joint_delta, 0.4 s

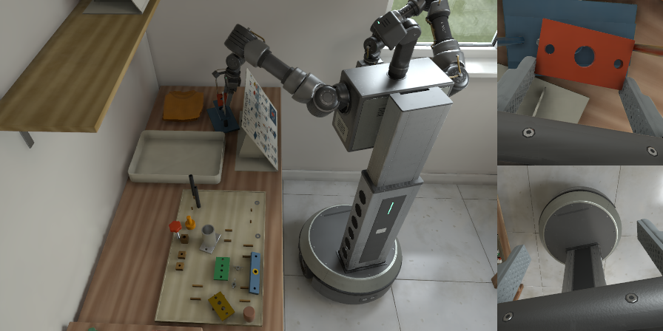R joints 123 11 -110 130 -60 17 -153, 377 -87 994, 0 0 -100, 0 -100 0, 110. L joints -52 136 20 93 -56 12 35, 518 556 933, 3 26 -97, 100 -7 2, 86. Torso joints 699. Base. Camera -986 758 2063, 67 -13 -73, -22 -98 -2

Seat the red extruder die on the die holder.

L496497503487485512547495 B500500500
